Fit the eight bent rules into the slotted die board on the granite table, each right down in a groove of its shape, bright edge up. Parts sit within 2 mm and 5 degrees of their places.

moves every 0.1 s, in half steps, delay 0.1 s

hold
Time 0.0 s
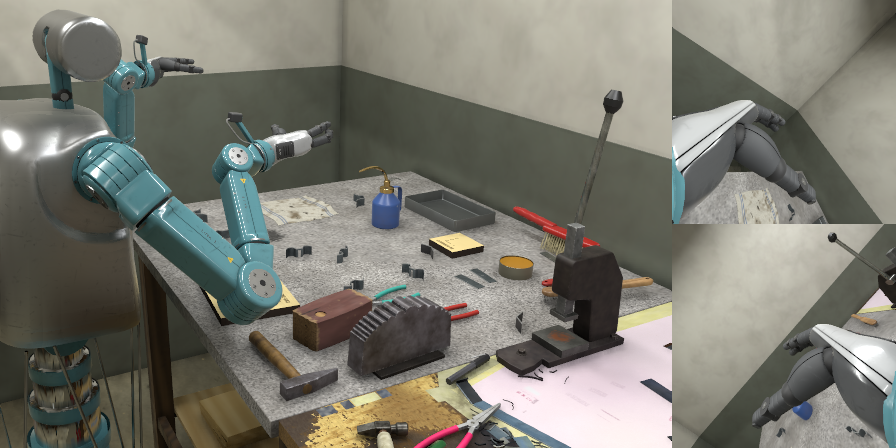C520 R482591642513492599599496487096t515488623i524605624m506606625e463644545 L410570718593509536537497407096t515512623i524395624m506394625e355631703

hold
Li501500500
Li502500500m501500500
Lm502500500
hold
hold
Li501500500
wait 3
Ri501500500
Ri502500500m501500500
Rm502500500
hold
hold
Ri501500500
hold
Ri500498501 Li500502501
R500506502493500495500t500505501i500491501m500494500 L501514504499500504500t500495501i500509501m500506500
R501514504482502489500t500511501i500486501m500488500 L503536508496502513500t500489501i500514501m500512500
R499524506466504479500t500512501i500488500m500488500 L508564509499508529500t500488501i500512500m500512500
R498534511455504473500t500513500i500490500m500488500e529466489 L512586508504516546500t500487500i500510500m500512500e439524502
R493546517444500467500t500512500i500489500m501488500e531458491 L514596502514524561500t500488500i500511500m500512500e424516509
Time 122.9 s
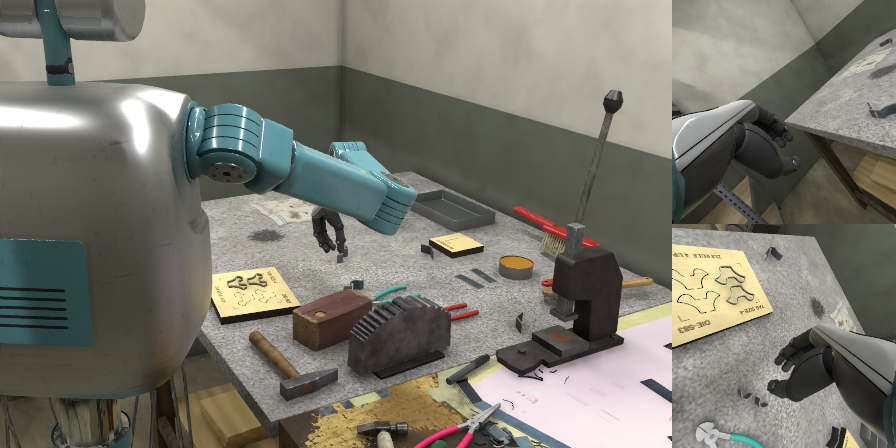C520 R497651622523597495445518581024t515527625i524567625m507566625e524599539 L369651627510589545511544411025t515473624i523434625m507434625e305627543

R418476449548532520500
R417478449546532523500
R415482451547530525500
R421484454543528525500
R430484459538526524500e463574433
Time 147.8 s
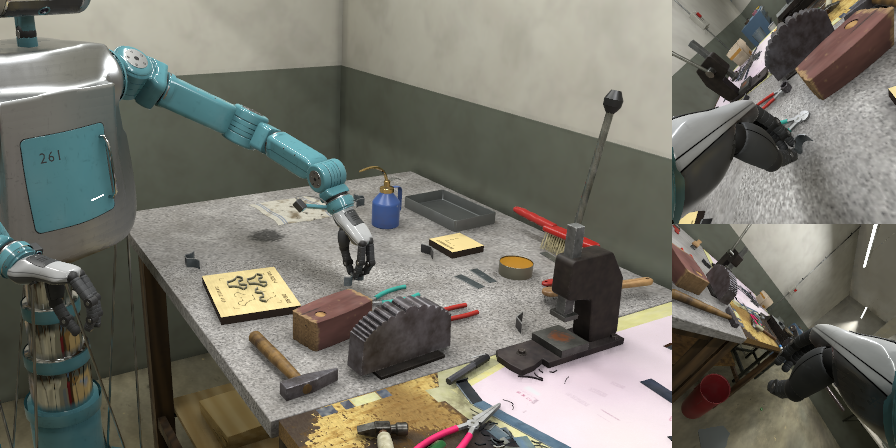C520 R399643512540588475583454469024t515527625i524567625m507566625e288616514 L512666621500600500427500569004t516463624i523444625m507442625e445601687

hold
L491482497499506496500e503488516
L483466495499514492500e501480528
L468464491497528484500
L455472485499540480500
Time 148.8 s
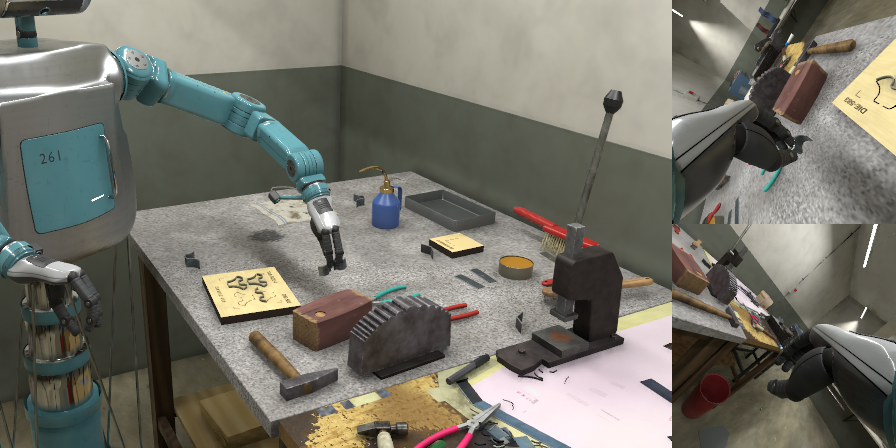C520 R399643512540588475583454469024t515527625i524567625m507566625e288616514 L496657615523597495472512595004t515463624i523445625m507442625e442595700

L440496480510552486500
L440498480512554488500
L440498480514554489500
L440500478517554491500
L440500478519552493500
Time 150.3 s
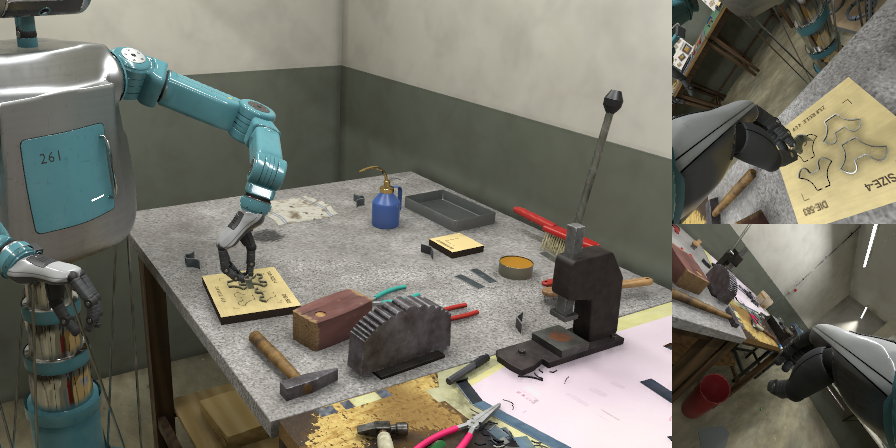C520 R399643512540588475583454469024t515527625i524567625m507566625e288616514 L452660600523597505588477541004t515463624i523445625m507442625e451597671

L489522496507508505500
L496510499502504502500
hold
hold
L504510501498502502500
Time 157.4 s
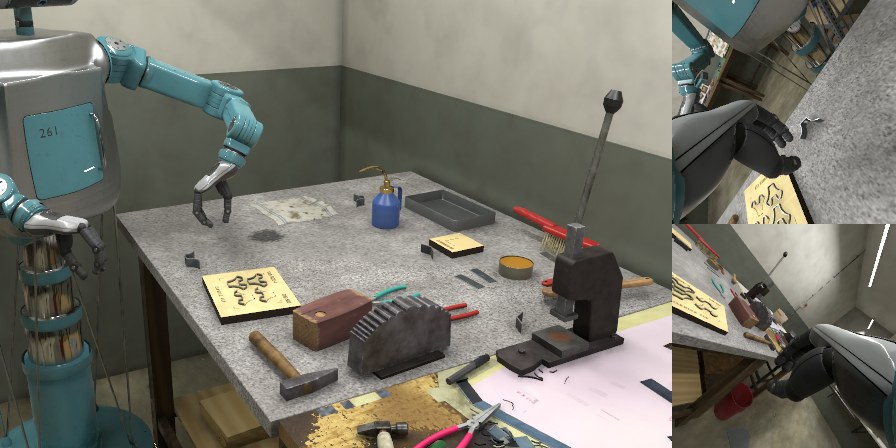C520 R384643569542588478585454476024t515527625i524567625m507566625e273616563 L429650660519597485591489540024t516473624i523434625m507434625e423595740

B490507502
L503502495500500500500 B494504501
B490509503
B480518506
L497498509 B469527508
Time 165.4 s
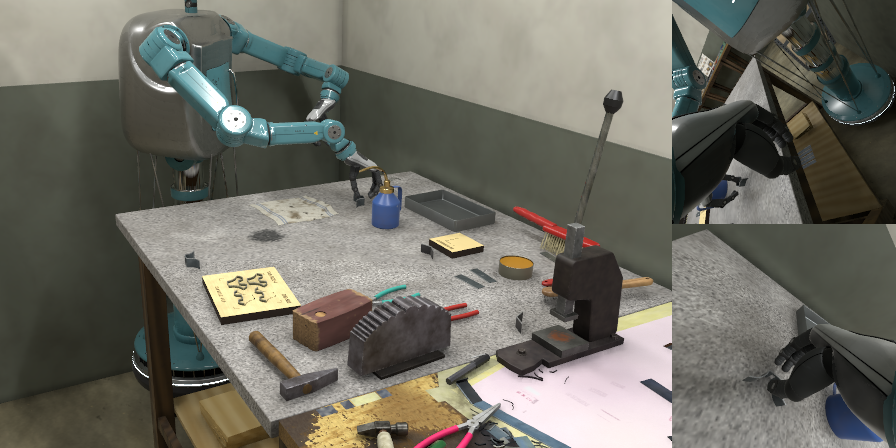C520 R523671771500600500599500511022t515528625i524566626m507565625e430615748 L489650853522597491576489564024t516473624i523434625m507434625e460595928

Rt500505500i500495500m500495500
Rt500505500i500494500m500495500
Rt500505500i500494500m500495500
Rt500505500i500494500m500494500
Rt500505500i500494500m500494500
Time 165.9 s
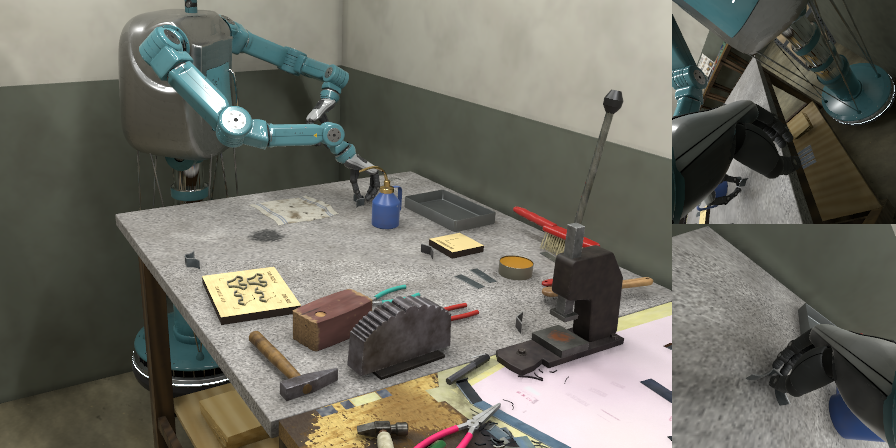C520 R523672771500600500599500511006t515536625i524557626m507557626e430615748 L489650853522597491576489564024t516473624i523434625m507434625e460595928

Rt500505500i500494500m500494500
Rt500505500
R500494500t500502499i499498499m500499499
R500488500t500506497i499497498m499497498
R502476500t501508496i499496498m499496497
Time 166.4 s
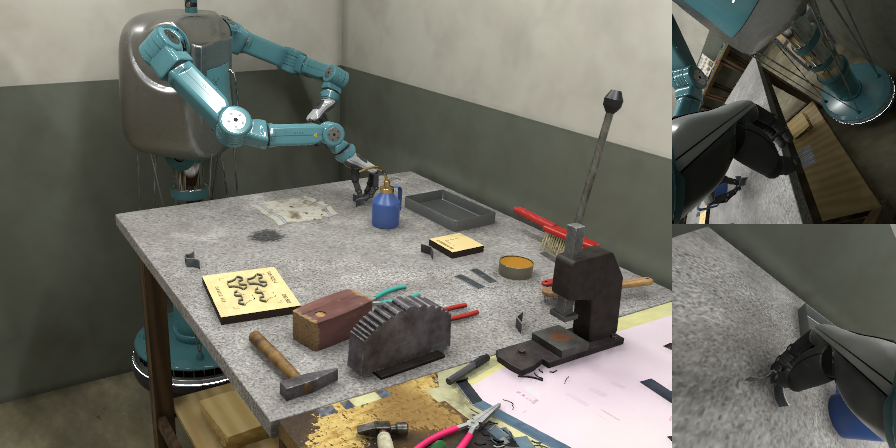C520 R523671771500600500599500511000t515539624i524552625m506553625e430615748 L489650853522597491576489564024t516473624i523434625m507434625e460595928

R502468500t501508497i499497499
R500476500i499496499
Rm500497499
hold
hold
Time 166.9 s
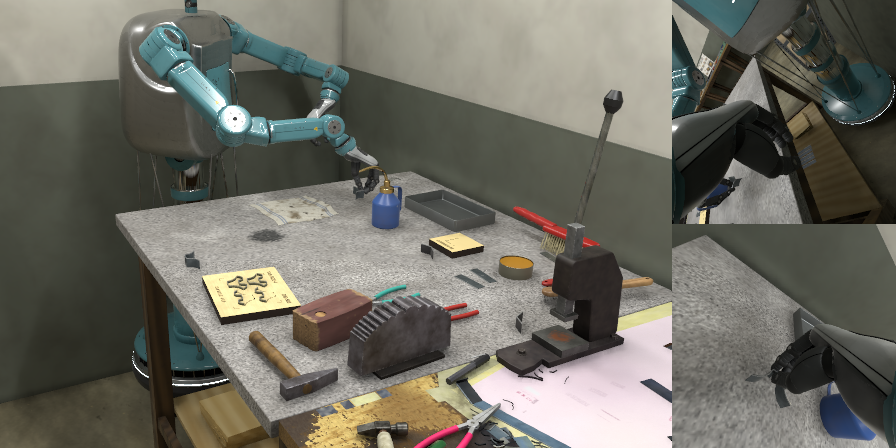C520 R523666770500600500599500511000t515540624i524552626m506552625e430614746 L489650853522597491576489564024t516473624i523434625m507434625e460595928

R497476507502498498500
R493452517501496496500
R479444544504488485500
R466450575506480473500e462526478
R455462597506474464500e453536486
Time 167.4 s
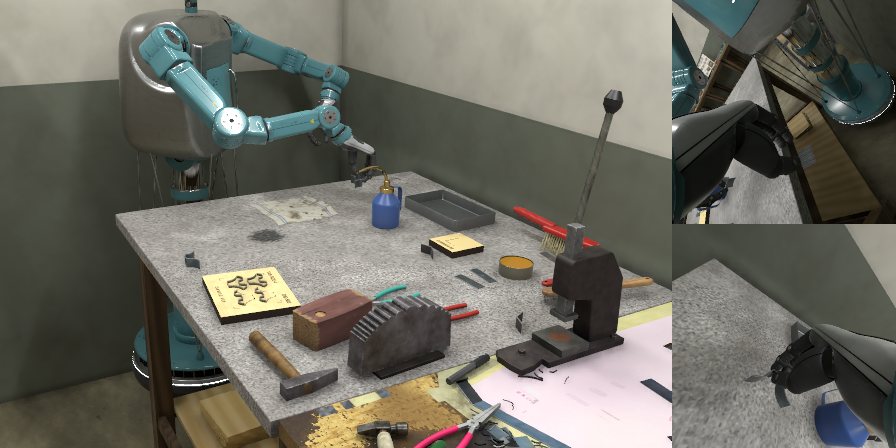C520 R520656779511599503597489519000t515540624i524552626m506552625e425617743 L489650853522597491576489564024t516473624i523434625m507434625e460595928

R453474605508472462500
R453484607506472463500
R454488601504474463500
R463490583503480469500
R473494559500486478500
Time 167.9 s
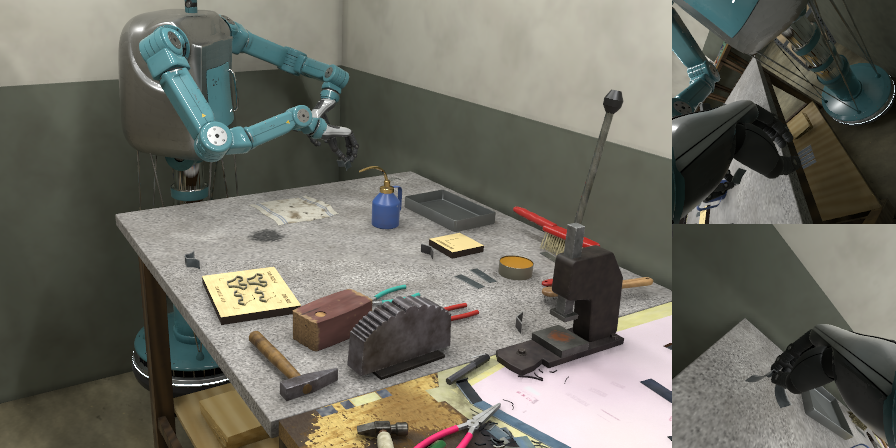C520 R510651806541591512582458539000t515540624i524552626m506552625e414627746 L489650853522597491576489564024t516473624i523434625m507434625e460595928

R487498533500492488500
hold
hold
hold
hold
hold
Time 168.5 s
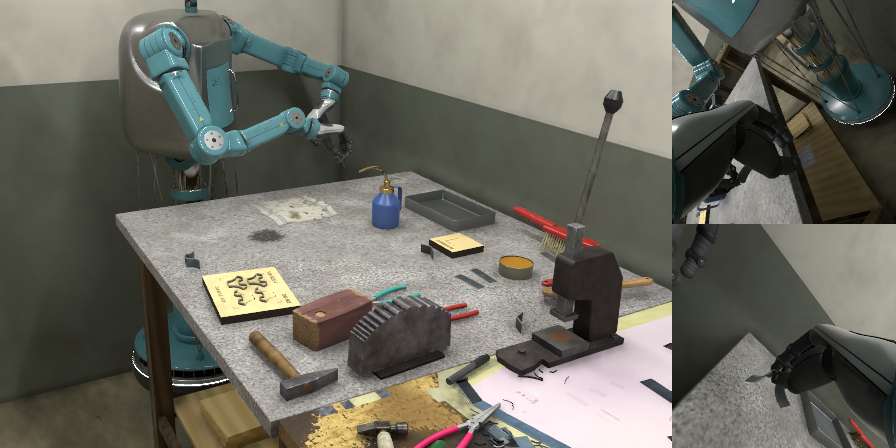C520 R508650810545588513578454542000t515540624i524552626m506552625e412629747 L489650853522597491576489564024t516473624i523434625m507434625e460595928

B499499500
B496496499
B489489497
B481481496
B473474494
B466468492
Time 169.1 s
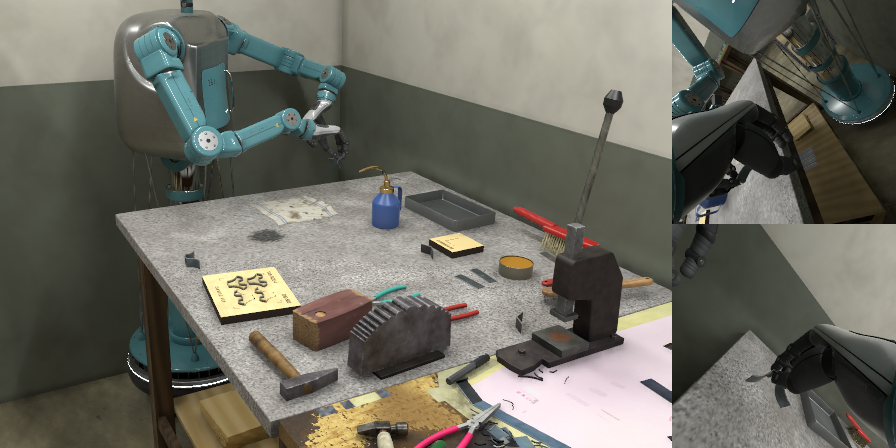C520 R501651804545588513579454541000t515540624i524552626m506552625e402629741 L483650847522597490576489564024t516473624i523434625m507434625e452595921

B460463491
Rt500507498 B456459491
B454456490
B452455489
B452455489
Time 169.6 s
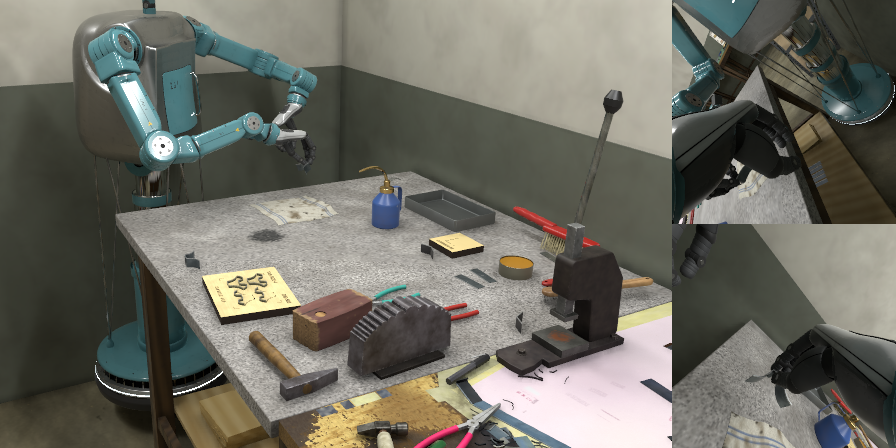C520 R473650783545588511580454538000t515540624i524552626m506552625e371629723 L456650827522597490578489561024t516473624i523434625m507434625e427595902

B454456490
B457458490
B460462491
B465468492
R500500502 B472474494
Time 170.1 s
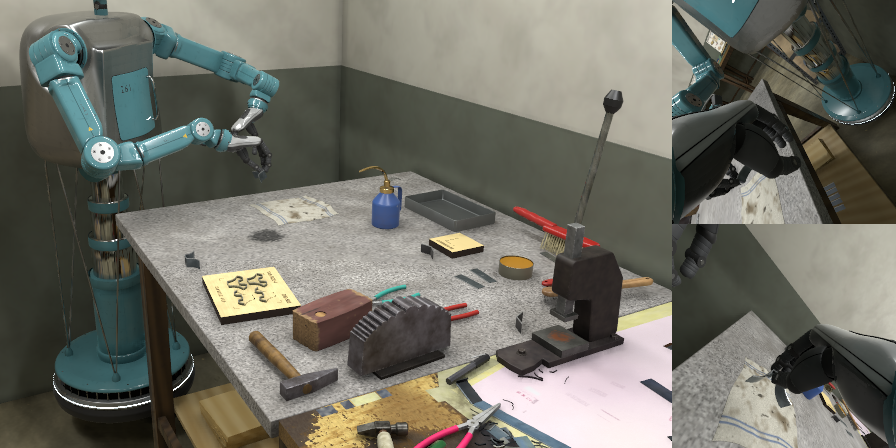C520 R443650763546588510581454535000t515540624i524552626m506552625e340629707 L427650807521597489581489558024t516473624i523434625m507434625e403595883

B480480495
B487488497
B494494499
B497491502
B496478505
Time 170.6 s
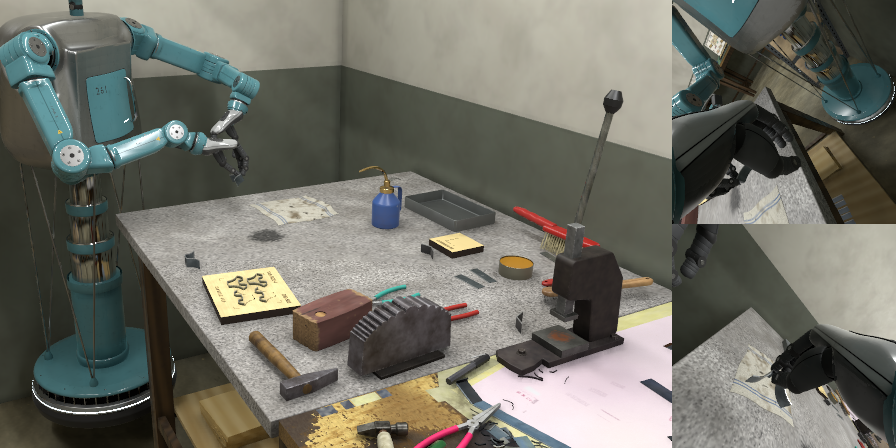C520 R432650756546588509582454534000t515540624i524552626m506552625e330629702 L417650801521597489581489557024t516473624i523434625m507434625e395595878

B492463509
B488452511
B487448512
B488451511
B491460509
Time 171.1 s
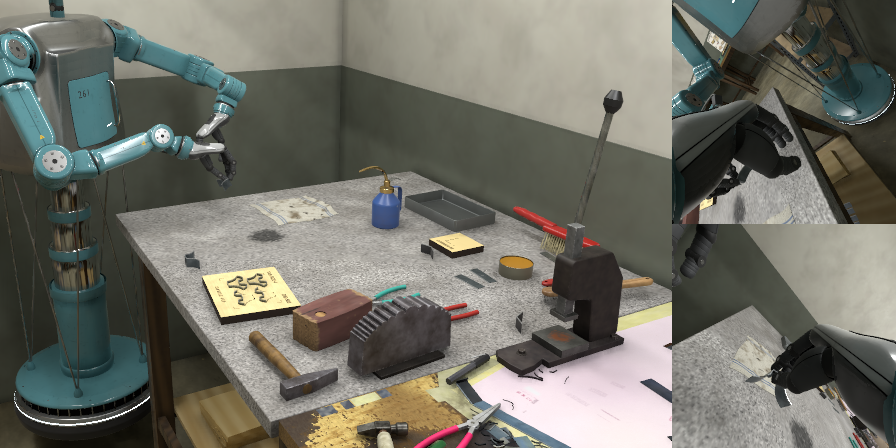C520 R422650741546588511581454537000t515540624i524552626m506552625e322629682 L405650785522597489579489560024t516473624i523434625m507434625e379595860

B494474506
B498489502
B502491500
B506479498
B510463498
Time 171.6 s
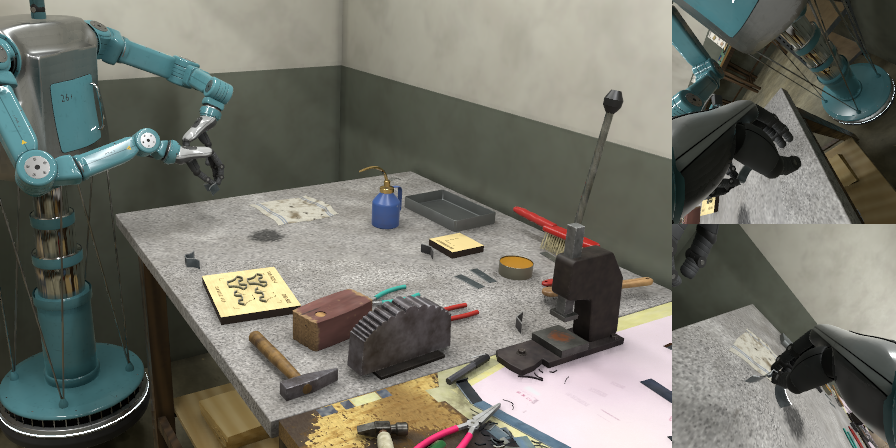C520 R418650733545588511580454539000t515540624i524552626m506552625e319629672 L401650777522597489578489561024t516473624i523434625m507434625e375595850

B512451497
B513446497
B513449497
B511457498
B507470498
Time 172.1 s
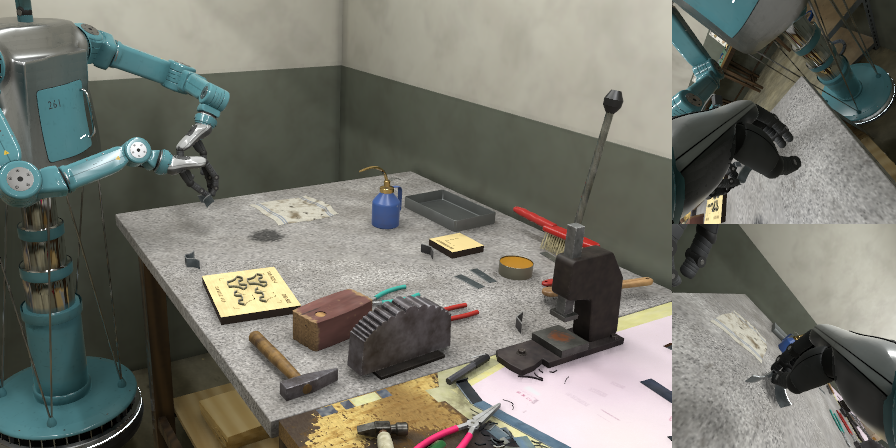C520 R418650703546588511580454537000t515540624i524552626m506552625e318629644 L401650747522597490579489560024t516473624i523434625m507434625e376595822

B503485499
B503495500
B507493500
B513485499
B520476498
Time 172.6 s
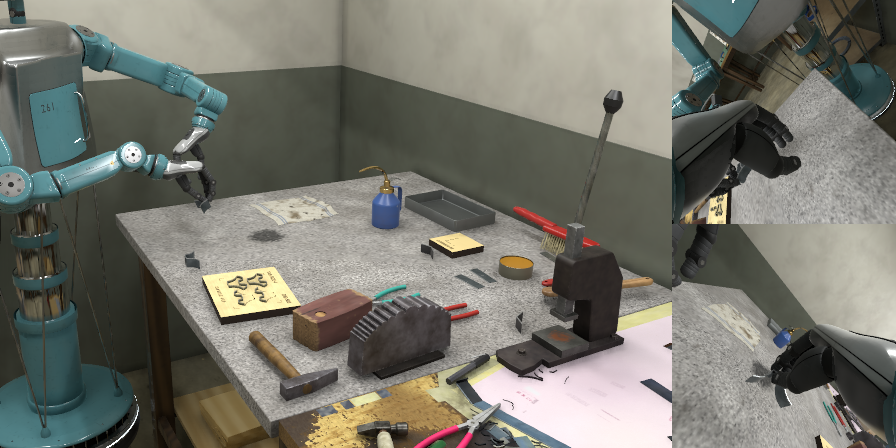C520 R418650696546588510580454538000t515540624i524552626m506552625e320629636 L402650740522597489579489560024t516473624i523434625m507434625e378595814

B526469497
B531462497
B535457497
B538453497
B541451497
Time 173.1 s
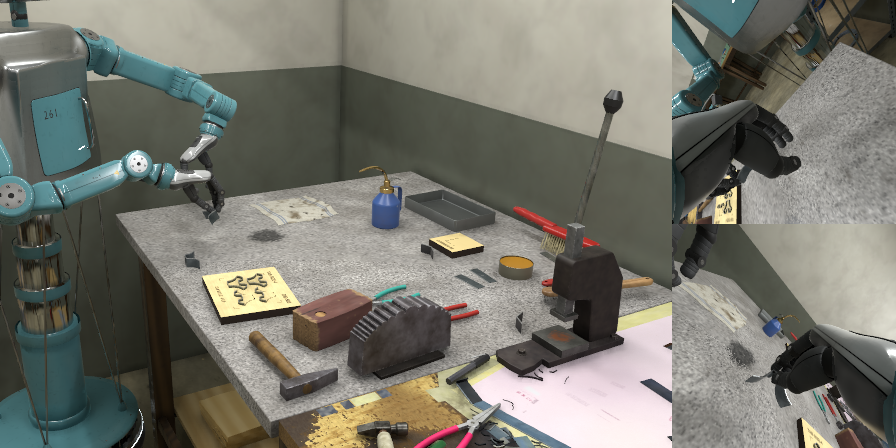C520 R429650670546588510581454536000t515540624i524552626m506552625e330629611 L413650715521597489580489559024t516473624i523434625m507434625e390595788

B543449497
B543448497
B543448496
B542449496
B539452497
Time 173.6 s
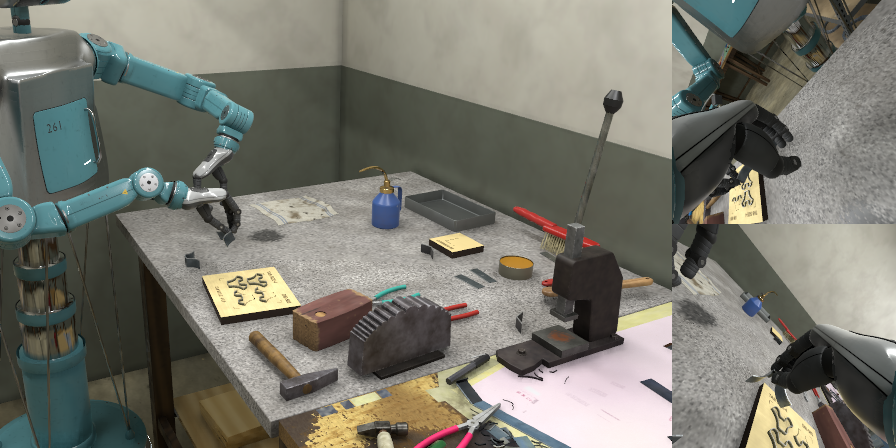C520 R443650635546588510581454535000t515540624i524552626m506552625e344629577 L428650679521597489581489558024t516473624i523434625m507434625e406595753

B536456497
B532461497
B528467498
B523473498
B517480499
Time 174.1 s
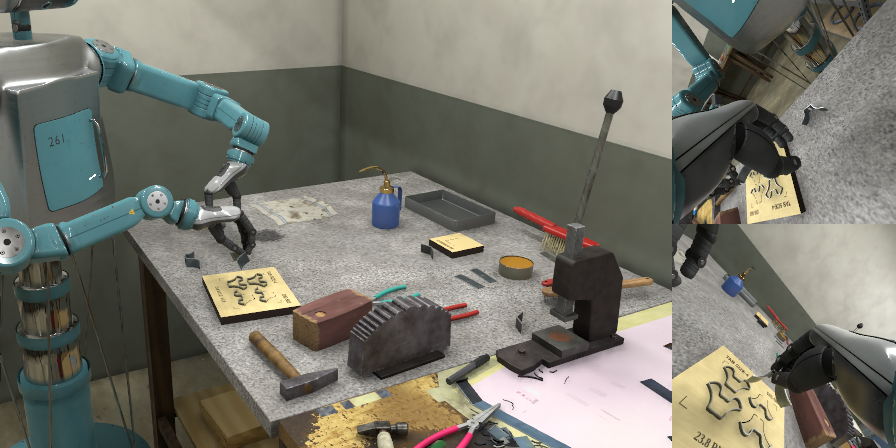C520 R454650608546588509582454535000t515540624i524552626m506552625e353629553 L439650652521597489581489557024t516473624i523434625m507434625e417595728

B510488499
hold
hold
hold
hold
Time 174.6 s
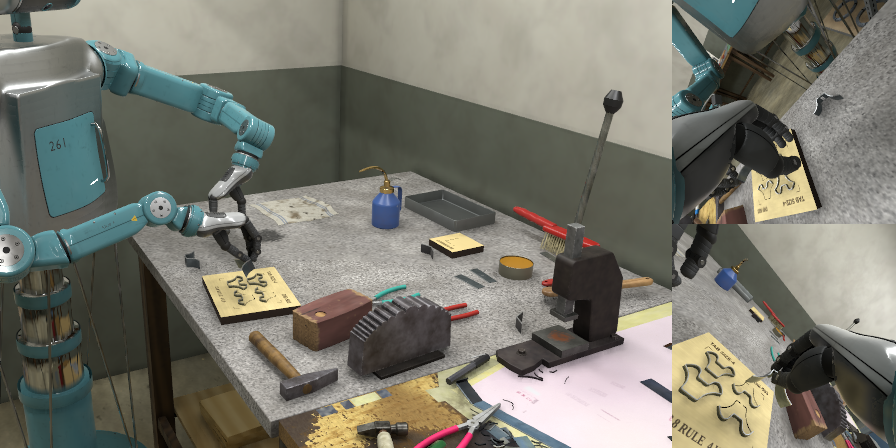C520 R456650603546588509582454534000t515540624i524552626m506552625e354629549 L441650647521597489581489557024t516473624i523434625m507434625e419595725

hold
hold
hold
R502512500499500508500
R506526497499500518500
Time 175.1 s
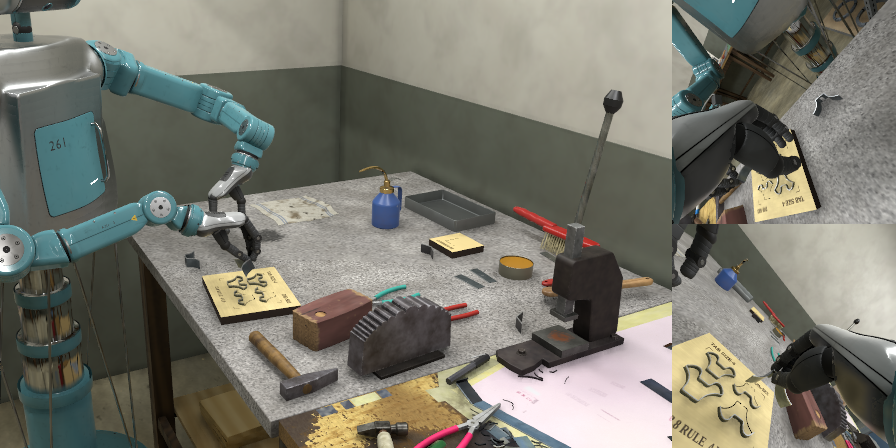C520 R456651603545589509582454534000t515540624i524552626m506552625e355628549 L441650647521597489581489557024t516473624i523434625m507434625e419595725

R510536496499498529500
R510540496497498533500
R508540497499498529500
R504538497499498518500
R502524498499500508500
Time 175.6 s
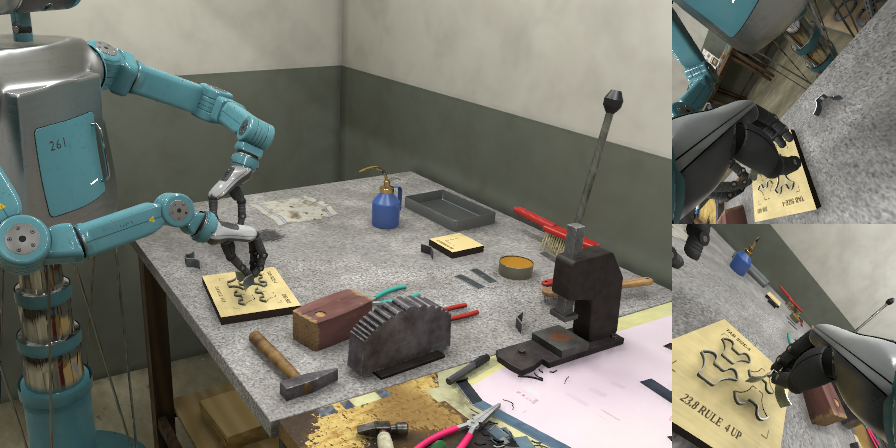C520 R457661602523597508590475536000t515540624i524552626m506552625e363624550 L441650647521597489581489557024t516473624i523434625m507434625e419595725

hold
hold
R500500500
hold
R500508500500502498500
R500520500501506494500
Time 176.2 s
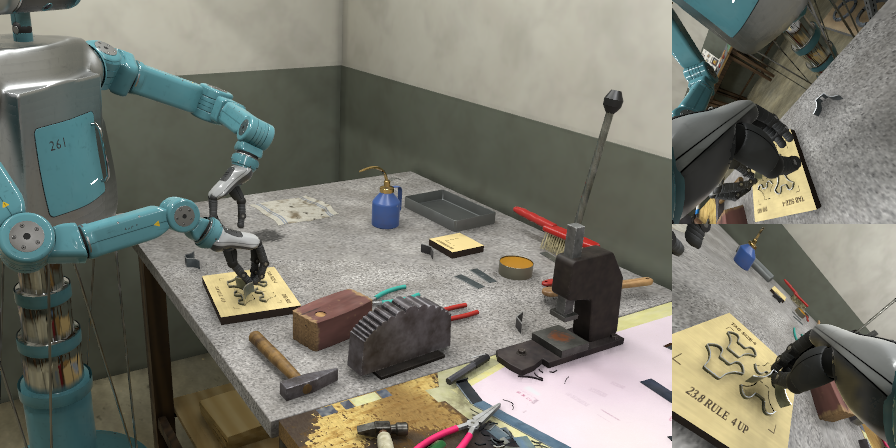C520 R457663601522597508591477536000t515540624i524552626m506552625e363624551 L441650647521597489581489557024t516473624i523434625m507434625e419595725

R502522500503508493500
R502516500
hold
R500504498
R498502498
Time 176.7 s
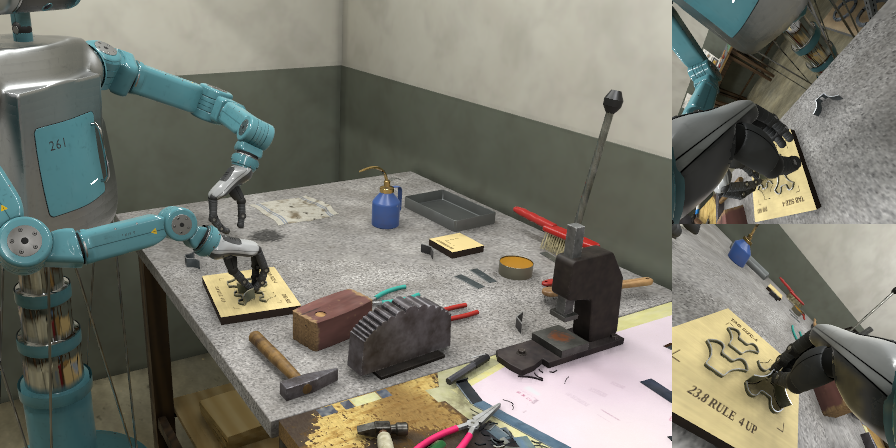C520 R457667601525596508591474532000t515540624i524552626m506552625e361626552 L441650647521597489581489557024t516473624i523434625m507434625e419595725

R496502501
R498500500
R499502496
R501502494500498500500
R502502498500496500500
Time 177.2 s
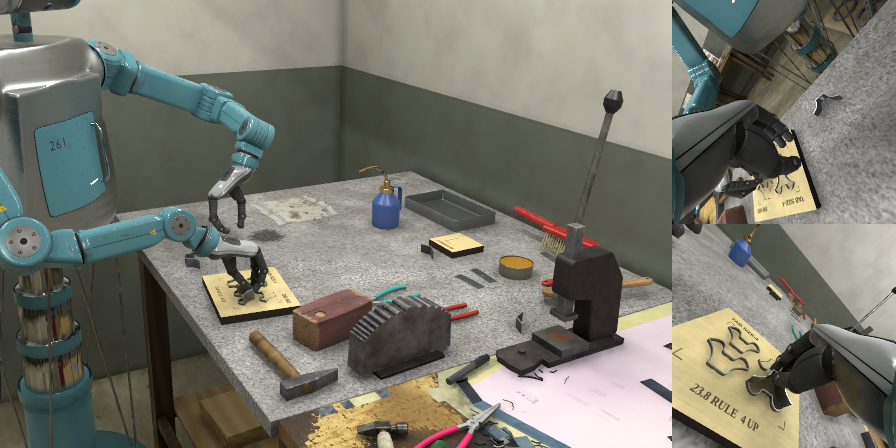C520 R457667601525596508591474532000t515540624i524552626m506552625e361626552 L441650647521597489581489557024t516473624i523434625m507434625e419595725

R502502500500498500500
R501500504500506500500
R499500506500508500500
R499502504498502502500
R500502500499494504500
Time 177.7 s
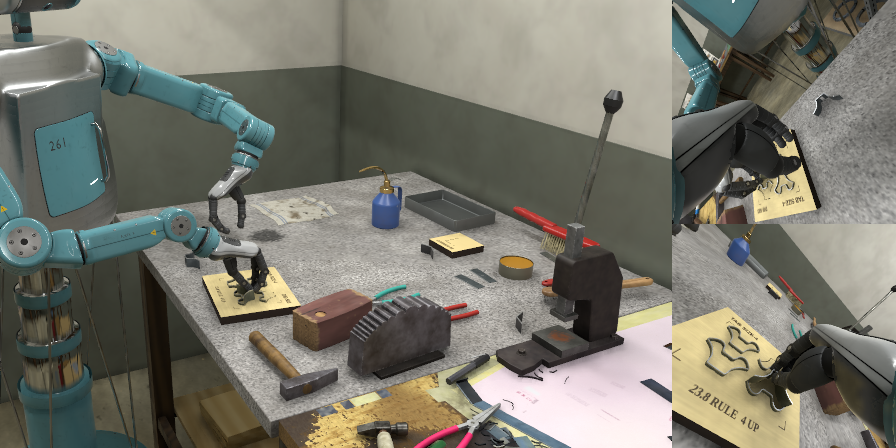C520 R457667601525597508592474530000t515540624i524552626m506552625e361627553 L441650647521597489581489557024t516473624i523434625m507434625e419595725

R502502498497492507500
R504502497497498509500
R506504499496506511500
R504504501496508513500
R505502503496502511500t501506498i499496498m500496497
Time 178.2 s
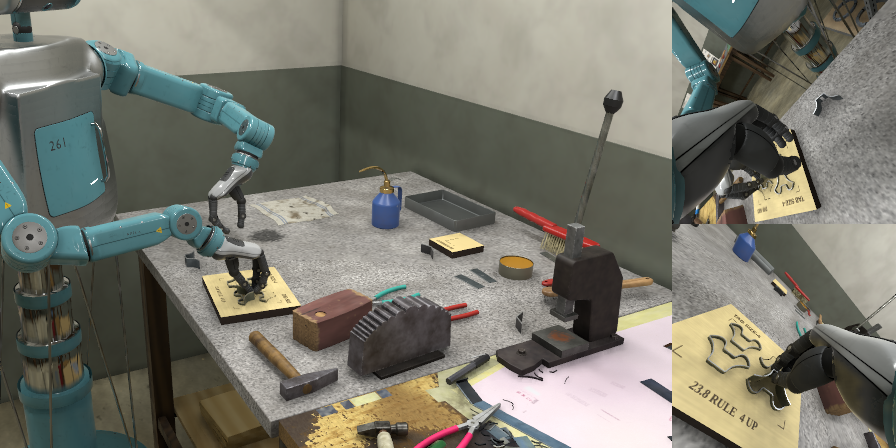C520 R458668601517598506593482532000t515540624i524552626m506552625e365624554 L441650647521597489581489557024t516473624i523434625m507434625e419595725

R503502504496496511500
R503504504496496511500
hold
R500502500498500502500
hold
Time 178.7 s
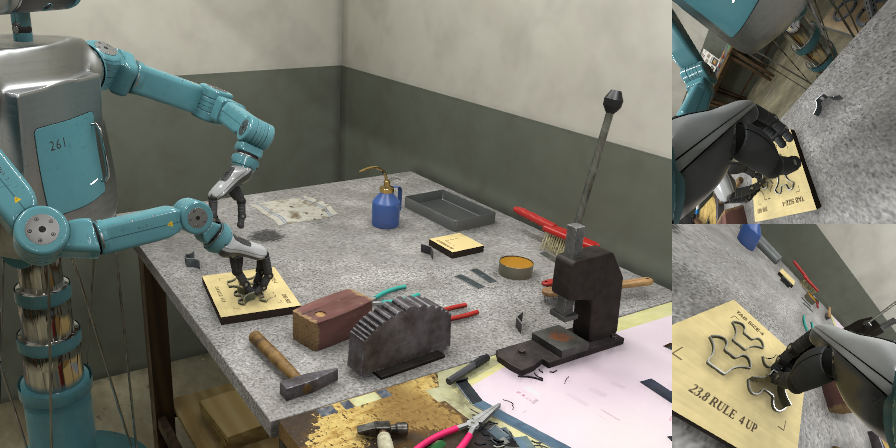C520 R458669602509600503594490533000t515540624i524551625m507552624e368622556 L441650647521597489581489557024t516473624i523434625m507434625e419595725

hold
hold
R502500500
R502502500
hold
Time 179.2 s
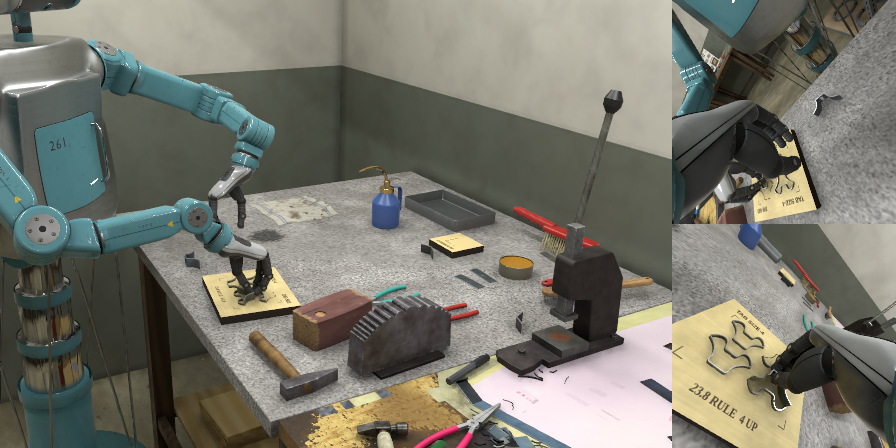C520 R458669601509600502594490533000t515540624i524551625m507552624e368622556 L441650647521597489581489557024t516473624i523434625m507434625e419595725

R500502500t501505498i499497499m499498499
Rt500502500i500499500m500499500
Rt500499500i500501500m500501500
Rt500499500i500501500
Rt500498500i500502500m500502500
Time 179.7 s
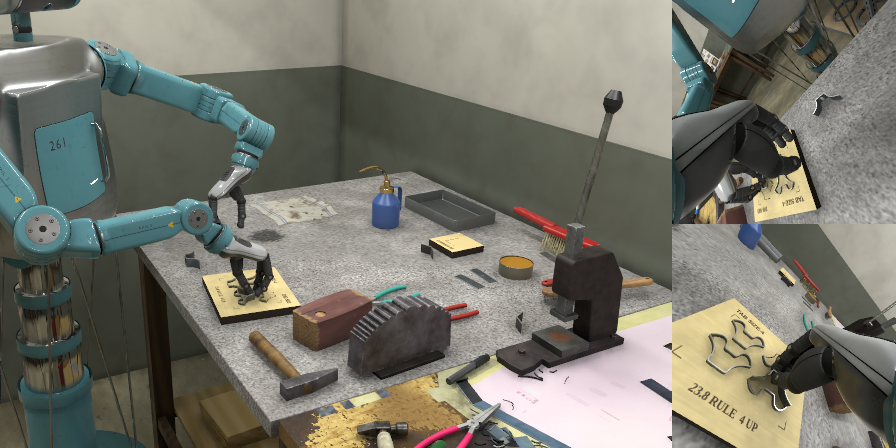C520 R458670601509600502594490533000t515538624i524552625m507553625e368622556 L441650647521597489581489557024t516473624i523434625m507434625e419595725

Rt500498500i500503500m500503500
Rt500498500
Rt500499500i500504500m500503500
Ri500504500
hold
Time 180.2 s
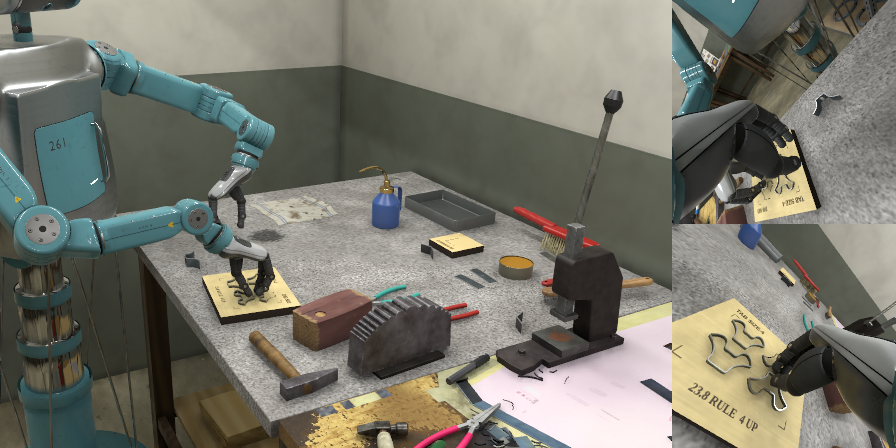C520 R458670601509600502594490533005t515536624i523555625m507557625e368622556 L441650647521597489581489557024t516473624i523434625m507434625e419595725

R500496500t500498500i500505501m500503500 L496500501
R498476498t500492500i501512501m500508501 L478504500503504504500
R495454493500502498500i501513500m500508500 L455508499508510509500
R481436469499508492500i500506500m500506500 L427512500511518514500
R462430443497514484500t500497500i500501500 L409516501513522518500
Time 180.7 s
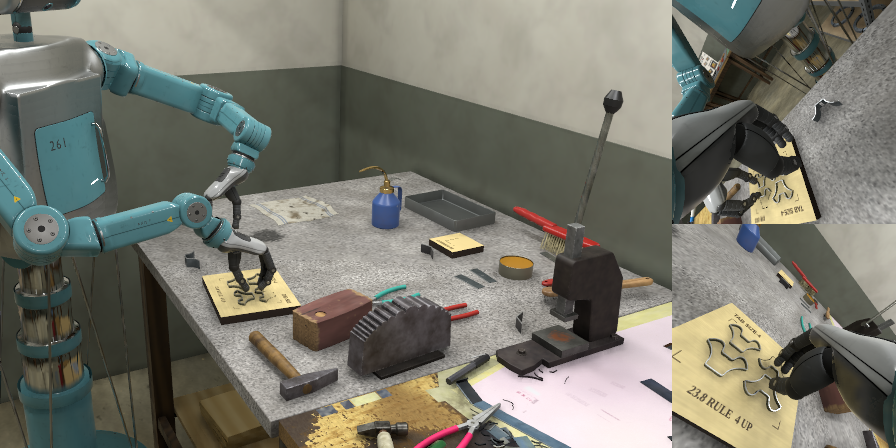C520 R457663600511599502594489532022t515529624i524568625m507565625e366622552 L435651647517598491584490553024t516473624i523434625m507434625e419596724

R446438420498520478500i500498500 L401522500513522520500
R436452405498524474500e408514424 L407526499513522520500
R430464396496526474500 L431534499509516515500
R430472394496524476500 L459536499504510510500
R430478394498524478500 L482524501
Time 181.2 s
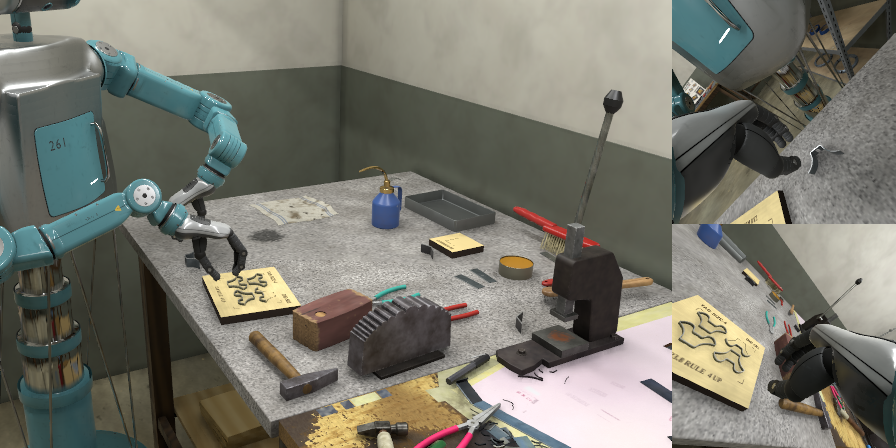C520 R443649578531595495594470514024t515527624i524567625m507566625e343625534 L413658648501600499593499537024t516473624i523434625m507434625e418602721

R432480394499526480500 L496510501
R434482397499524484500
R440486407500522488500
R453490427500516490500
R467492449501512494500
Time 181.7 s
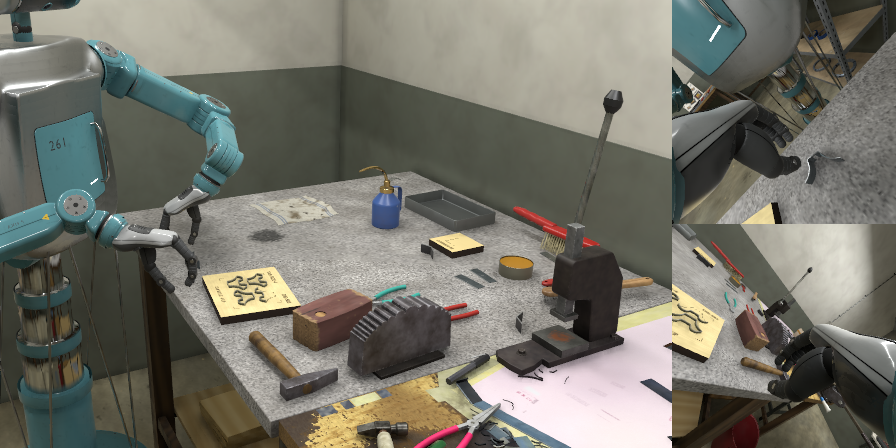C520 R426644552544589488590456496024t515527624i524567625m507566625e317620524 L411661648500600499593500536024t516473624i523434625m507434625e417602720

R483494470502508498500
R494498489
hold
hold
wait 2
L500514512
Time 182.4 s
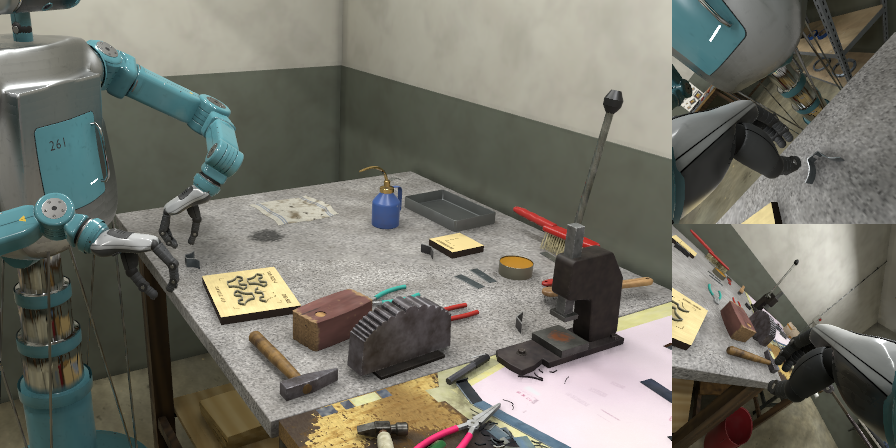C520 R423643547545588486588454491024t515527624i524567625m507566625e314618523 L411661648500600499593500536024t516473624i523434625m507434625e417602720

L502528522
L500540522
L500542514
L501538506
L500528502t499497500i501502500m500503500
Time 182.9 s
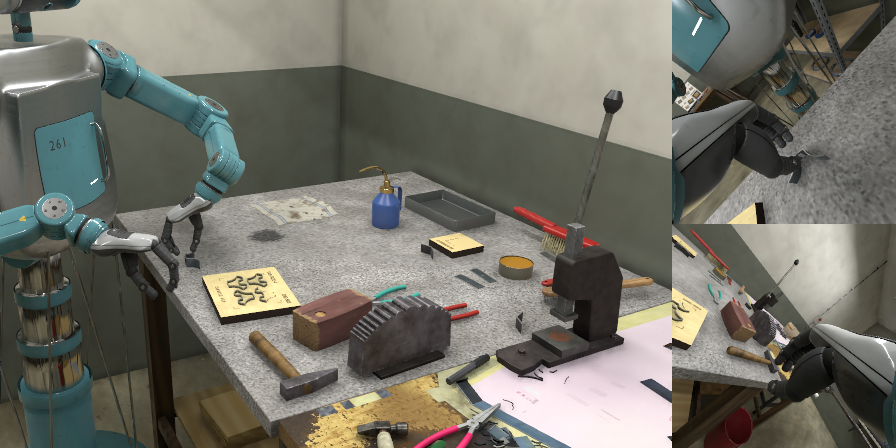C520 R423643547545588486588454491024t515527624i524567625m507566625e314618523 L411669652500600499593500536024t516473624i523434625m507434625e415605722

L500516500502500500500t499495500i501504500m500505500
Li500504500m500505500
Lt500496500i500505500m500505500
Lt500496500i500505500m500505500
Lt500496500i500505500m500505500
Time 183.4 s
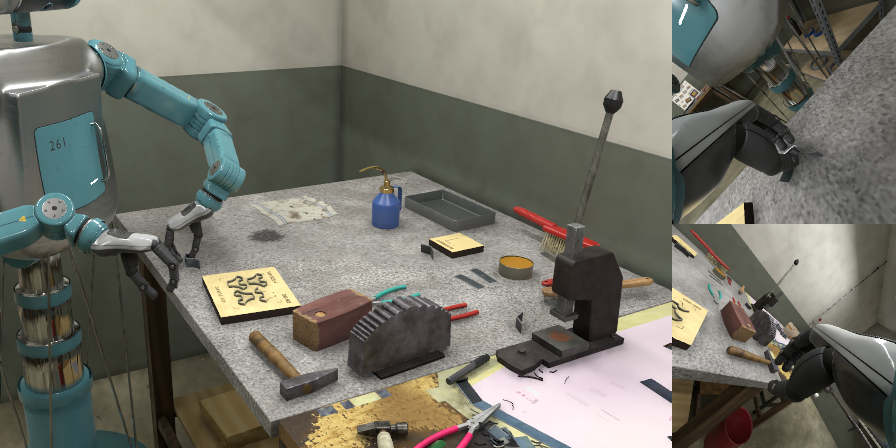C520 R423643547545588486588454491024t515527624i524567625m507566625e314618523 L411672652500600500593500536013t515468624i524440625m507440625e414606721

Lt500496500i500505500m500505500
Lt500496500i500505500m500506500
Lt500496500i500505500m500506500
Lt500495500i500505500
Lt500495500
